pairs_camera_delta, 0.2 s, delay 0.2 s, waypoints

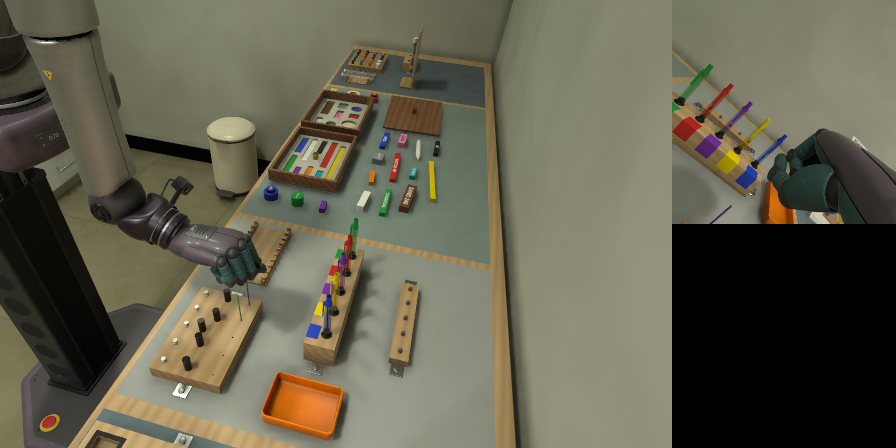R -132 98 684, 41 82 40, 88 -24 -42, 0, tips 35 65 102, 19 43 64, 6 40 64, -10 37 58, -22 38 55. Base. Camera 649, 5 -76 -64

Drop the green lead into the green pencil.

position x=-49 y=+15 z=+30 rotation rx=+0.1 ry=-0.4 rz=+0.3 thumb thumb_x=+0 thumb_y=+0 thumb_z=+0 index index_x=+0 index_y=+0 index_z=+1 middle middle_x=+0 middle_y=+0 middle_z=+0 ring ring_x=+0 ring_y=+0 ring_z=+0 little little_x=+0 little_y=+0 little_z=+0 | base forward=+0 left=-1 turn_left=+0.0
